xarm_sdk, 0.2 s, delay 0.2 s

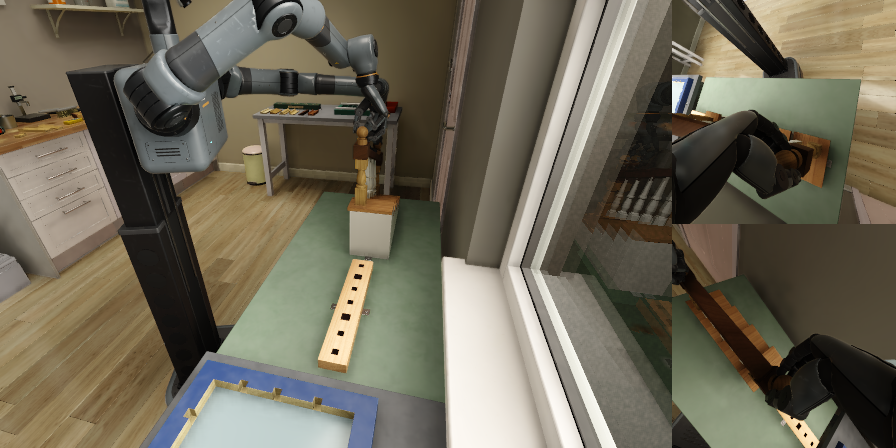R 550 54 429, -46 -3 -89, 89 -7 -46, 27, tips 25 27 123, 25 68 125, 6 71 125, -14 43 57. L 661 390 280, 43 16 -89, 74 49 45, 28, tips 21 -24 123, 25 -68 124, 6 -69 125, -14 -42 56. Base. Camera 391 -958 703, 6 86 -50, 100 -8 -2
right.set_servo_cartesian([549.7, 53.6, 429.1, -152.8, 3.3, 87.5])
right.set_gripper_position(235)
right.move_thumb(24.9, 26.6, 123.3)
right.move_index(25.4, 67.8, 124.6)
right.move_middle(5.6, 71.4, 124.6)
right.move_ring(-13.6, 43.0, 56.5)
left.set_servo_cartesian([661.3, 390.5, 280.3, 153.1, 5.5, 120.8])
left.set_gripper_position(250)
left.move_thumb(20.6, -24.1, 123.3)
left.move_index(25.5, -68.2, 123.7)
left.move_middle(5.6, -69.4, 124.8)
left.move_ring(-13.5, -42.5, 56.1)
base.move(0.0, 0.0, 0.0)

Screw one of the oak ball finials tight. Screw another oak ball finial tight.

right.set_servo_cartesian([548.3, 51.4, 426.8, -151.9, 3.7, 87.2])
right.set_gripper_position(102)
right.move_thumb(22.8, 60.5, 108.3)
right.move_index(23.6, 48.8, 118.2)
right.move_middle(5.6, 48.4, 114.6)
right.move_ring(-13.4, 42.2, 56.1)
left.set_servo_cartesian([661.6, 390.4, 278.2, 152.3, 4.3, 109.2])
left.set_gripper_position(114)
left.move_thumb(20.9, -60.1, 108.3)
left.move_index(24.5, -51.2, 118.8)
left.move_middle(5.6, -51.3, 116.8)
left.move_ring(-13.3, -42.1, 56.8)
